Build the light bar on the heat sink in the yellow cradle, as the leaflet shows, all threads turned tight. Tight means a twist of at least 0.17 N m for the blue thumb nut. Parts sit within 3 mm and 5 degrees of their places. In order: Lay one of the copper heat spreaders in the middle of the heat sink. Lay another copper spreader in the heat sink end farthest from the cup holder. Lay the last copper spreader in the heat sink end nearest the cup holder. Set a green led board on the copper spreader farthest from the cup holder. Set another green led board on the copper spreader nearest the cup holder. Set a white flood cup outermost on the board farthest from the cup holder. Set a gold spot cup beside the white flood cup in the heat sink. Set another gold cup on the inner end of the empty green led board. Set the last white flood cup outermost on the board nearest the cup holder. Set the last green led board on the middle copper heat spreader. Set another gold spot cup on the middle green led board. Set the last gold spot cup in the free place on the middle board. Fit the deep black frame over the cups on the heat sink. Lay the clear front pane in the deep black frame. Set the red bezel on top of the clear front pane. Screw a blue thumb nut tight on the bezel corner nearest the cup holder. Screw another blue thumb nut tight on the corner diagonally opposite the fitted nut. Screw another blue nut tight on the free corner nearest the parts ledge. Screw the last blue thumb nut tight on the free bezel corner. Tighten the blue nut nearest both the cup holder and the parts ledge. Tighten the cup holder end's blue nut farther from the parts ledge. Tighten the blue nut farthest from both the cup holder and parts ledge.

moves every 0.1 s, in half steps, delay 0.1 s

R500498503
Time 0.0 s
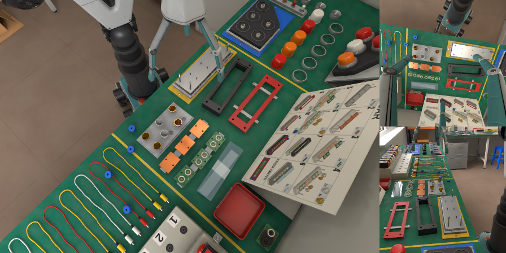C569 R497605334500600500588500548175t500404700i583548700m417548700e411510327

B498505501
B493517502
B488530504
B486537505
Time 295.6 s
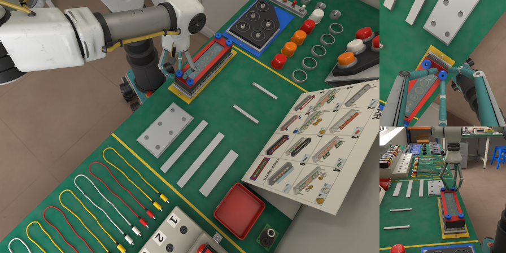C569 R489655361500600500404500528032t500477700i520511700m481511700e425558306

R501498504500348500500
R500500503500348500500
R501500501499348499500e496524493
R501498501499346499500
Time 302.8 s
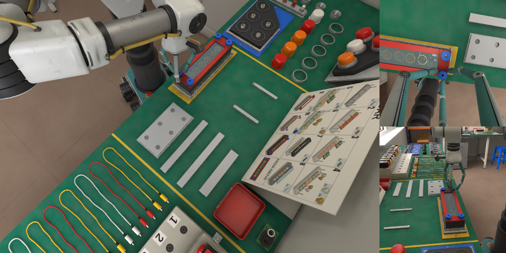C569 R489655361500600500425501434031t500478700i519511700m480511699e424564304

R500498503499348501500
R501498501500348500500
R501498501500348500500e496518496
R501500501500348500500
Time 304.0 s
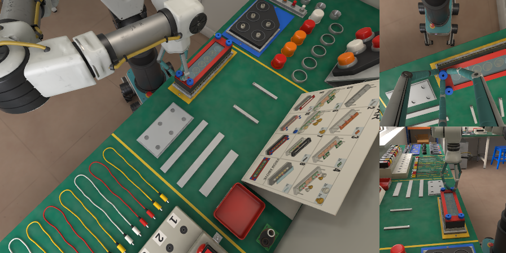C569 R489656361500600501598500521023t500483700i515510700m484509699e424573302

Rt500501499m504498500
Rt500503499i497498499m502499499
Rt500507497i492495497m508497497
Ri491495497m508497497
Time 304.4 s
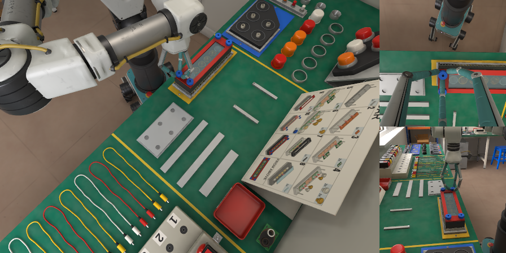C569 R489656361500600501594500535020t500485699i514508699m485508699e424574302

R501498501499508499500
R501498501499546499500i493496498
R501498501500588500500m508497497e496488501
R503498503500622500500
R503498503500634500500
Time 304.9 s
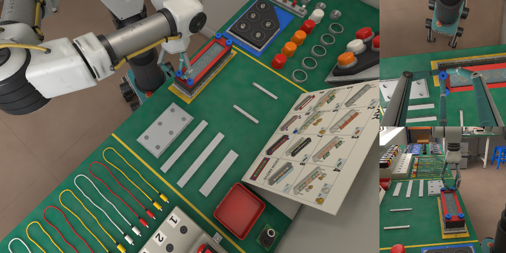C569 R489656361500600500600500506020t500485699i516507700m486509699e424572302

R501498504500638500500i491498497m506495498
R500498503500638500500t500508498i489498497m507495498e496486501
R501498501500638500500i488498496m508493497
R501498501500640500500i489498497m507494498
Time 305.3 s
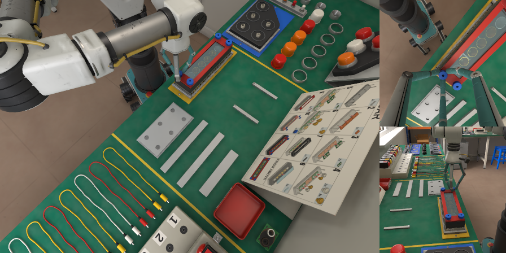C569 R489656362500600500567500426019t500485699i516507699m486509699e424570303

R501498501500640500500t500507498m506494498e497486503
R501498501500640500500t500508498i489498497m507494497
R501498501500638500500t500509497i488498496m508493496
R500498500500640500500i487497496m509493496e494482503
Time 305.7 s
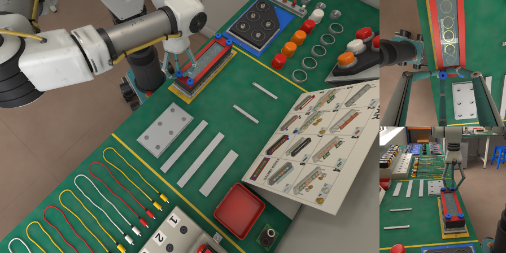C569 R489656362500600500493500400019t500485700i515507699m486508699e425567303

R500496500500640500500i487498496
R500496500500640500500
R499498501500640500500m508492497e496480504
R499498501500640500500
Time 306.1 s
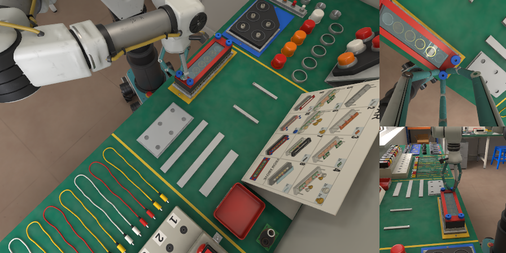C569 R489656362500600500430500429019t500485699i516507699m486509699e424564304

R499496501500640500500i485500496m507490497
R499498501500640500500e496478504
R500498503500640500500i488500497m505487497
R500498503500632503500t500507498i491500498m504491498
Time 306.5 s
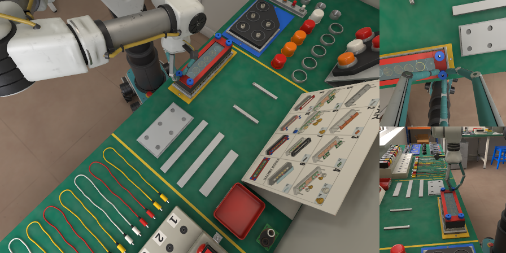C569 R489656361501600500400501501019t500484700i514506699m488512699e424560305

R500498503501596501500t500503499i497501499m500496499
R500498503500556500500t500499500i499502500m499499500
R499498504500522500500i500503500m499500500
Rt500498500i501502500m499501500
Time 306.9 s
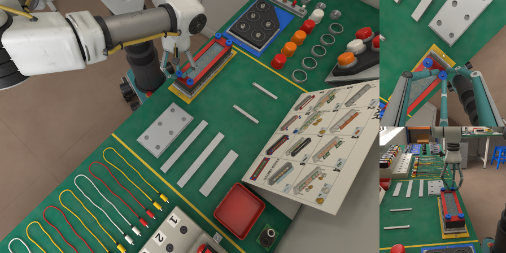C569 R489656361500600500415500552022t500482700i515507699m487512699e425558305

Rt500498500i502502500m498501500
Rt500495500i504503500m496501500
Rt500496500m496500500
Ri502502500m496499500
